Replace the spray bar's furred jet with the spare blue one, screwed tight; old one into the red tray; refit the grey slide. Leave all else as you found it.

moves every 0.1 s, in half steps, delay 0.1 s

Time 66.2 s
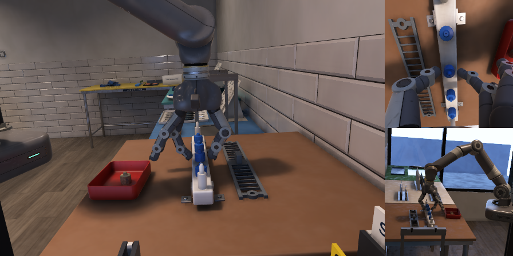C515 R506555406500600500401500512034t500470676i530607670m500527678r470607670e421443378

Rm500483494
Rm500483494
Rt500506499m500483493
Rt500509499
Rt500512498
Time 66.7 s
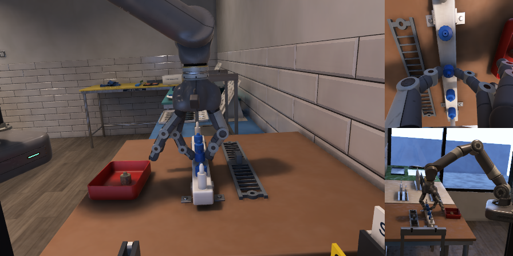C515 R505555406500600500401500512021t500476677i530607670m500520676r470607670e421443378

Rt500515497
Rt500516496
Rt500517494
hold
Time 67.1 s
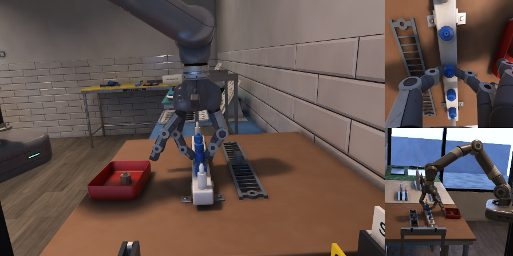C515 R506555406501600500401501512020t500479677i530607670m500522677r470607670e421443378

hold
R496500502501544502500
R496500500501590502500
R496500502500604500500
R496500502500606500500
